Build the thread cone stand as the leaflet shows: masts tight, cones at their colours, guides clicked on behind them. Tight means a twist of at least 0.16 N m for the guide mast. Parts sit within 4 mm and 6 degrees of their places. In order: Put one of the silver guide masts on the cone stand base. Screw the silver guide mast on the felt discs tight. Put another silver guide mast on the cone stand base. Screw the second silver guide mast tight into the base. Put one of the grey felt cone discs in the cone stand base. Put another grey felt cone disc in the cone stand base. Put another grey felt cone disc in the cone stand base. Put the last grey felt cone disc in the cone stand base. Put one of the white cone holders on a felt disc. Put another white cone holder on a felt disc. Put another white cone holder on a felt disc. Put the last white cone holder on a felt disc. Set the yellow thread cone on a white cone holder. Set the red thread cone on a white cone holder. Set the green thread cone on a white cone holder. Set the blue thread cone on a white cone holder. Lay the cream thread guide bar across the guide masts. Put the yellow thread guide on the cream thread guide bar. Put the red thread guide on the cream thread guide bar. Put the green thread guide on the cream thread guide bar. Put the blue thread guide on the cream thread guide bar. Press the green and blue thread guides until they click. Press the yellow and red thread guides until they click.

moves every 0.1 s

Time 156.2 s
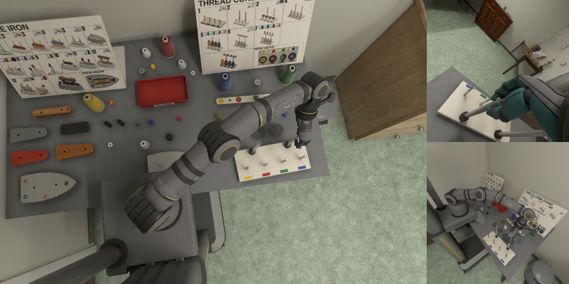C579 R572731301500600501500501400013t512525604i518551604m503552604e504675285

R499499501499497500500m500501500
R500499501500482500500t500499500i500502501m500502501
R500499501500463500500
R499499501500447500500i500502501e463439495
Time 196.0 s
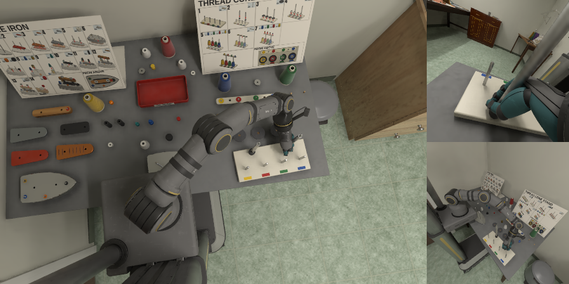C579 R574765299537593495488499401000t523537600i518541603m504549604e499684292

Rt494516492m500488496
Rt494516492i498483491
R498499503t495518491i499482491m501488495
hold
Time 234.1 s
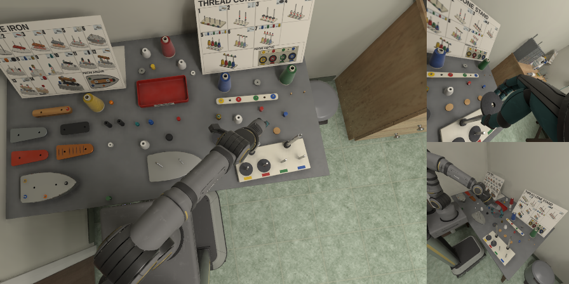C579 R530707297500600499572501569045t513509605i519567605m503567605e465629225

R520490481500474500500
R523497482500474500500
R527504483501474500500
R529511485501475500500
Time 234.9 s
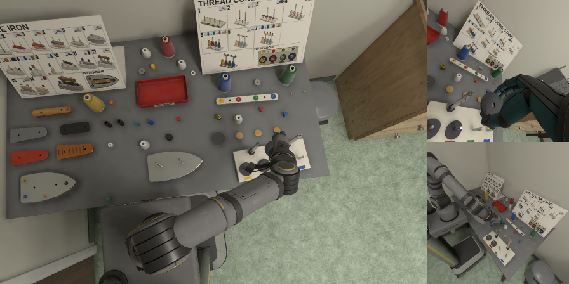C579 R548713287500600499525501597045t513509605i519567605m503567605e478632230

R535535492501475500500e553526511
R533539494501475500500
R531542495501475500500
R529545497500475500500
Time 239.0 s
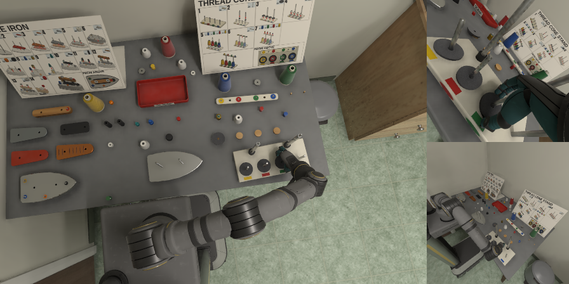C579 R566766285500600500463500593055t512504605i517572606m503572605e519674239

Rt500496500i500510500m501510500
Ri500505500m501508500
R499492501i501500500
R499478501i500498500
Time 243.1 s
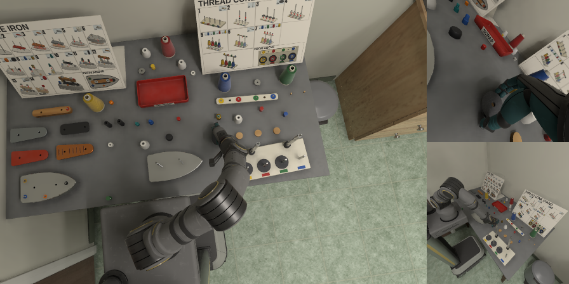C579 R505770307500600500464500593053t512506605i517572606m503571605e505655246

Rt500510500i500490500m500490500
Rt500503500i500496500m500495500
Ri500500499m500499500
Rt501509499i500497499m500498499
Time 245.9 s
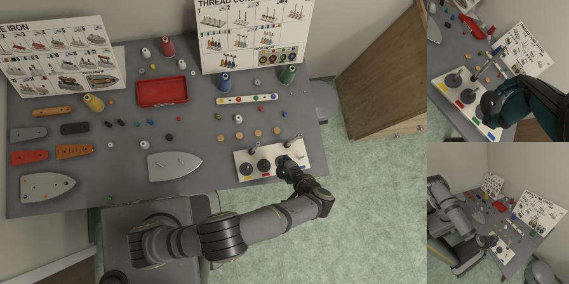C579 R563736273499600500476500597044t512510604i518568605m503566606e506649231

R560500534500512499500
R553509537500513499500
R545520537500513499500t502517498i499489499m501493498
R532529531501512499500
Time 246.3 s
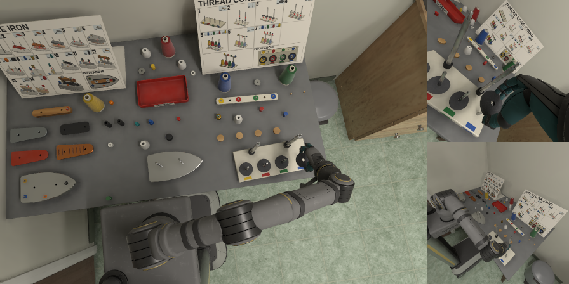C579 R580739284499600499489501599044t513510604i518568605m503566605e515663237

R519535521501510499500
R509530512
R503520506
hold
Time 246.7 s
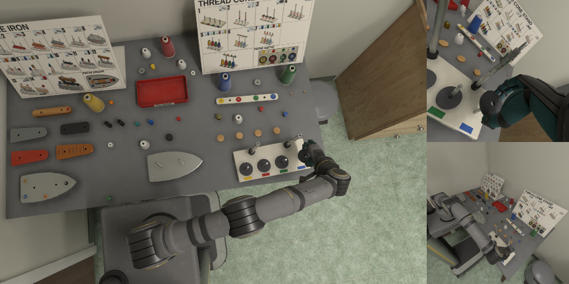C579 R583748288499600500496500600044t513510604i518568605m503566605e518673239

hold
hold
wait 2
R501501501
R502502501
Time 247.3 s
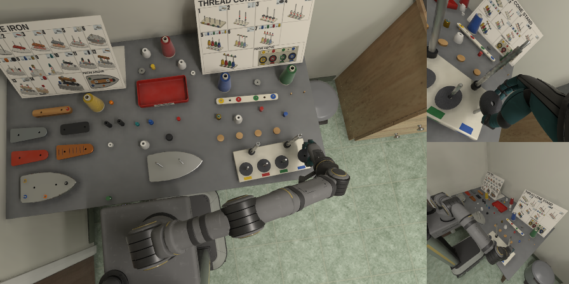C579 R583749288500600500496500600044t513510604i518568605m503566605e519673239

R501504501
R500506500
R500507500
R500506500
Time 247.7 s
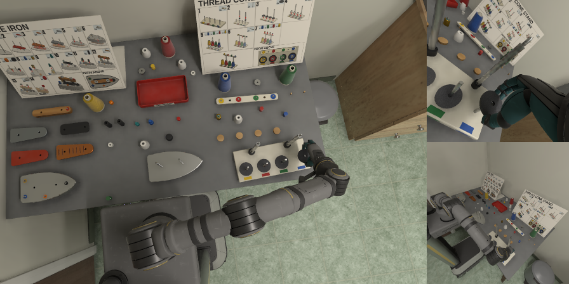C579 R584750288500600500496500600044t513510604i518568605m503566605e519674239

hold
hold
hold
R499501501
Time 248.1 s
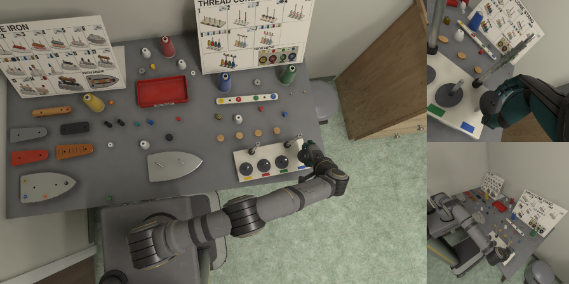C579 R584751288500600500496500600044t513510604i518568605m503566605e519675239

R499506501
R499514501
R499523501
R500529500
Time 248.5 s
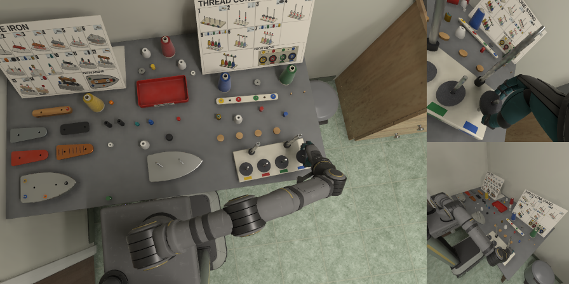C579 R584756288500600500496500600044t513510604i518568605m503566605e520677240

R500529500
R500525500
R499519500
R499514500t500514499i499492499m501495499
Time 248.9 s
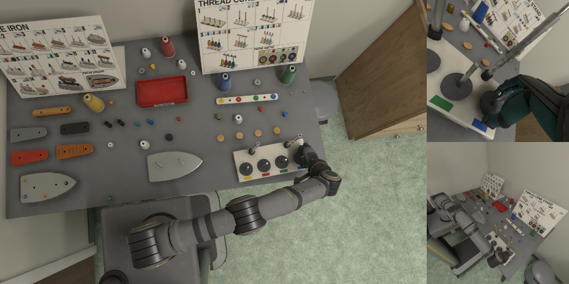C579 R584764288500600500496500600044t513510604i518568605m503566605e521683240

R499509501t500505500i500497500m500498500
R499506501t500499500i500501500m500501500
Rt500499500i500501500m500501500
Rt500498500i500502500m500502500
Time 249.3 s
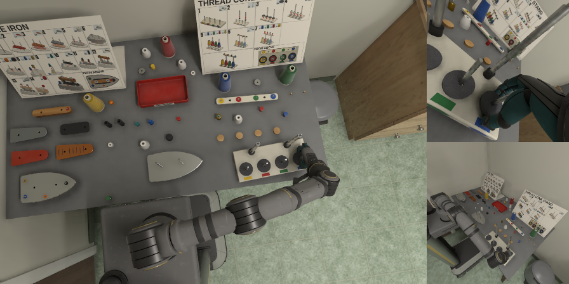C579 R584766288500600500496500600048t513507605i518569605m503567605e522685240

Rt500498500i500503500m500503500
Rt500495500i500506500m500508500
Rt500494500i500507500m500512500
Rm500512500
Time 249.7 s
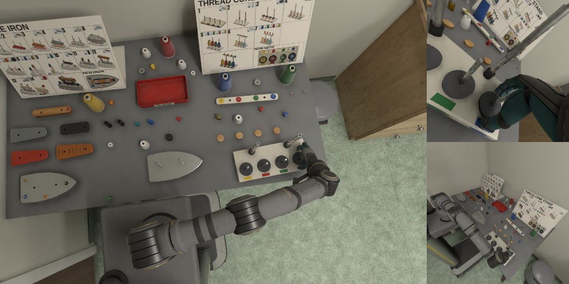C579 R584766288500600500496500600060t513503605i518576606m503576605e522685240

Rt500498500m500509500
R500492500
R500478500
R500459501t500504500i500496500m500496500
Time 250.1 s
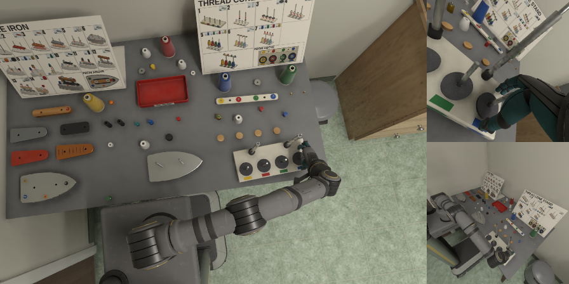C579 R584763288500600500497500600065t513501605i518577606m503582605e521683240

R499443501m500490500
R499433501t500504500m500494500
R499428501t500503500i500497500m500495500
R499427501i500499500m501500500
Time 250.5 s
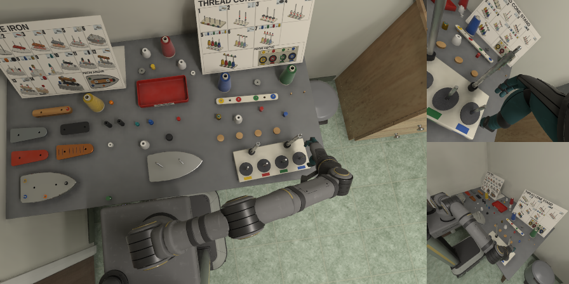C579 R584742289500600500497500600055t513506605i518573606m503574605e518671239

R498426502t500507500i499495500m500498500
R491429504t500501500i500499500m500499500
R482432507t500507500i500495500m500496500
R467444510t500498500i500501500m500498500
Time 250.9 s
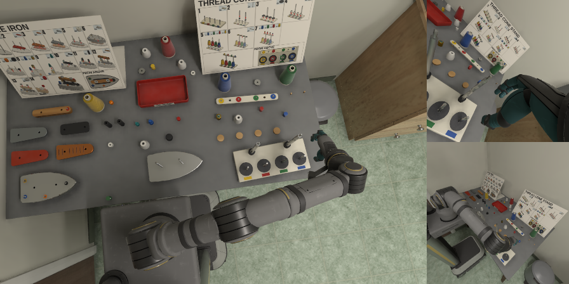C579 R581719290500600500496500600047t513511605i518569606m504572605e513661238

R450463511
R439481512500498500500
R433494511500493501500
R433500510499486501500
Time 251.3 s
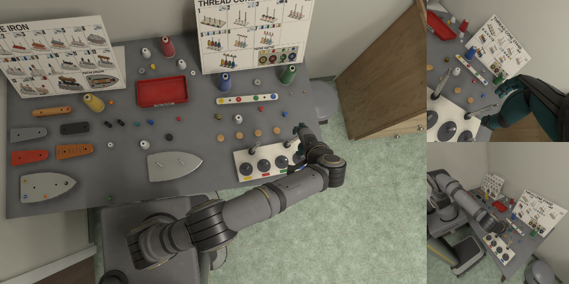C579 R562713293500600500493500600051t513508605i518571606m504571605e500646237

R434503509499481501500
R434505508499477500500
R431506508500476500500
R429506507500475500500
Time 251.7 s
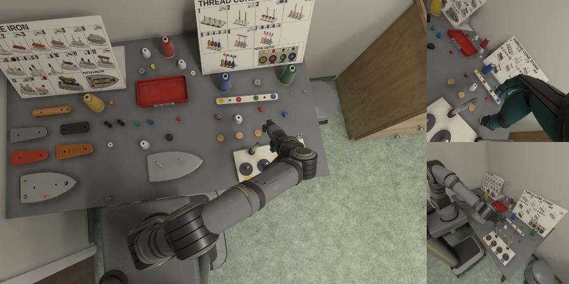C579 R544714295500600500473500596051t513508605i518571606m504571605e491638235

R428506507500476501500
R427506507500477501500
R427506507500478501500
R427506506500479501500
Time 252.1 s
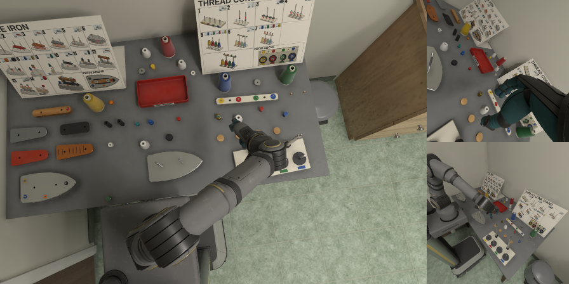C579 R518716297500600500447500585051t513508605i518571606m504571605e482634233

R426506506499479501500
R426507506499479500500
R427507506499479500500
R427508505500480500500
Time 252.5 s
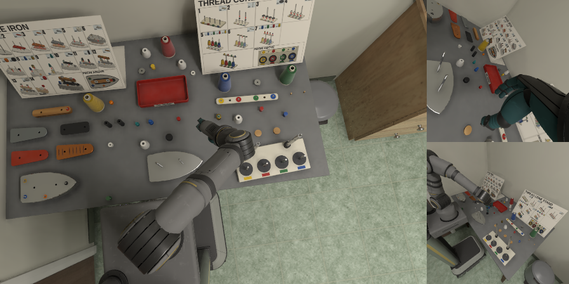C579 R494718298501600500429501570051t513508605i518571606m504571605e473631231

R428509505500480501500
R428512504500480501500
R428514504500479501500
R429517504500479501500
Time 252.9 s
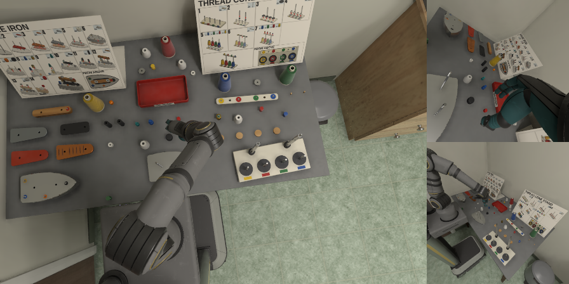C579 R474722299500600500416500555051t513508605i518571606m504571605e468630230

R430520504500478500500
R432525504500478501500
R435531503500477500500
R440539503500477501500
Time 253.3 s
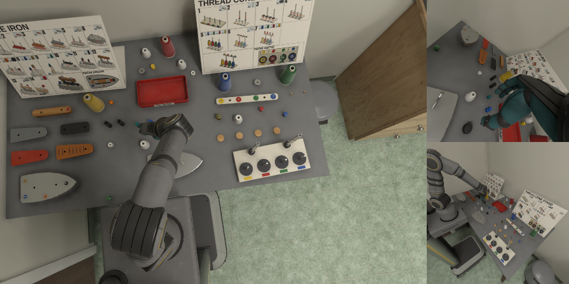C579 R449731300501600500405501530051t513508605i518571606m504571605e468632236

R447546503500476500500
R456553502500477501500
R468557502501478501500
R479555501501482501500
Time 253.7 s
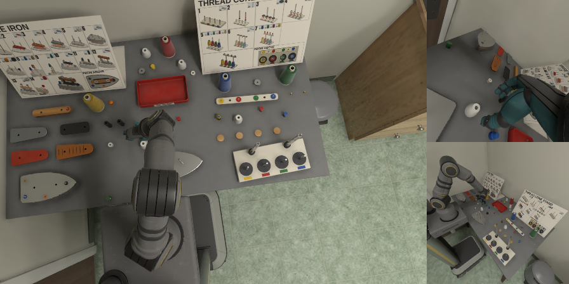C579 R435748301500600499400500505051t513508605i518571606m504571605e474639252

R489550500501486500500
R495538500501491500500
hold
R500509500500498500500
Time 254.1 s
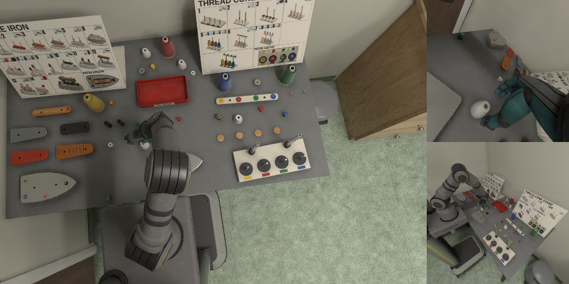C579 R433759301500600500400500494051t513508605i518571606m504571605e477649263

hold
hold
hold
R500505500
R501511499
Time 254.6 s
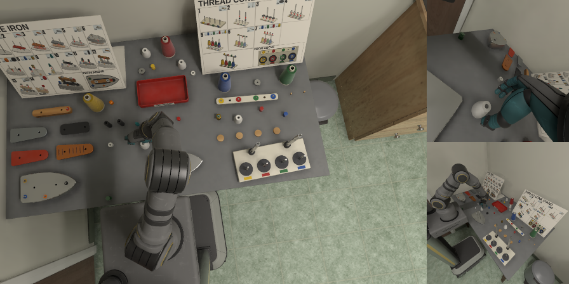C579 R433760300500600500400500494051t513508605i518571606m504571605e477649264

R501518498
R501522498
R501521498
R501518499
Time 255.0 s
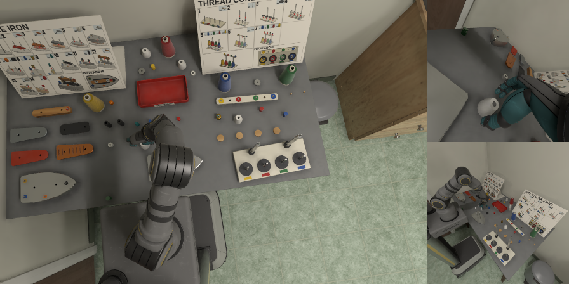C579 R433766300500600500400500494051t513508605i518571606m504571605e479654267

R501514500
R500510500t500502500i500498500m500497500
R500507500t500508500i500493500m500492500
R500504500t500511500i500489500m500488500
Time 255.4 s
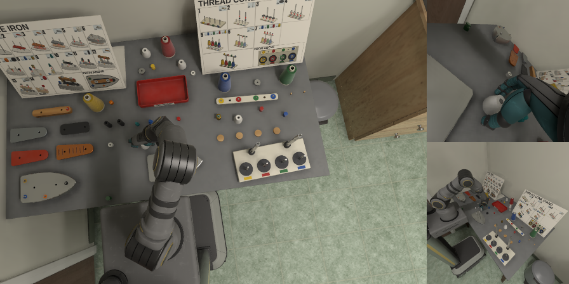C579 R434770300500600500400500494046t513510605i518569606m504569605e480657269

Rt500511500i500488500m500488500
Rt500511500
Rt500501500i500494500m500495500
Rt500504499i500496499m500499499
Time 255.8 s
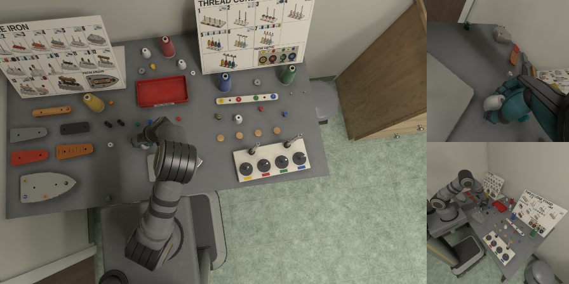C579 R434770300500600500400500494029t513517605i518559606m504559606e480657269

Rt501511497i500492498m500497498
Rt501518495i500490497m500496498
R500492500
R501478501t501517496i499488497m500493499
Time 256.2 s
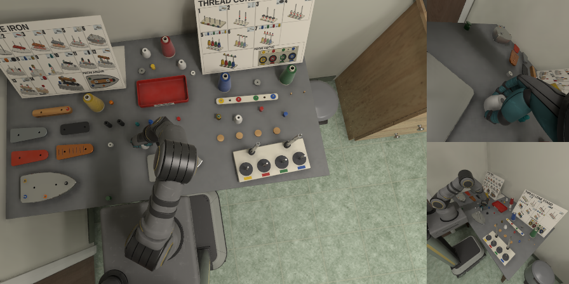C579 R434770300500600500400500494027t513519604i518558606m503559605e480657269

R507461501t502517496
R517448502m500493498
R531447502
R547454501
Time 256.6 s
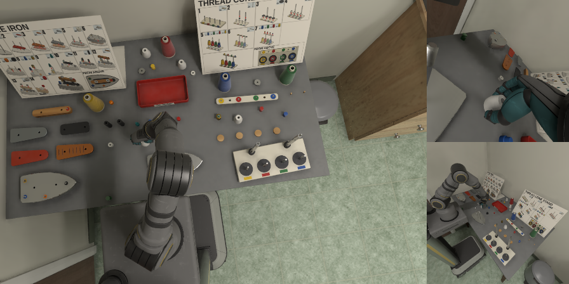C579 R438756300500600500400500494027t513518604i518558606m503558605e478647260

R559466497
R568477494
R571485491
R573491488
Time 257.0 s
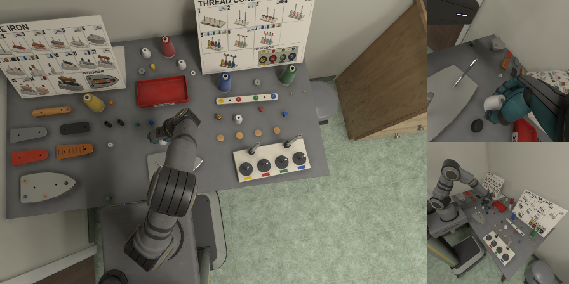C579 R457747299500600500400500494027t513518604i518558606m503558605e481642252

R573494485500501500500
R572496483500504500500
R572498481500508500500
R571499480499513499500
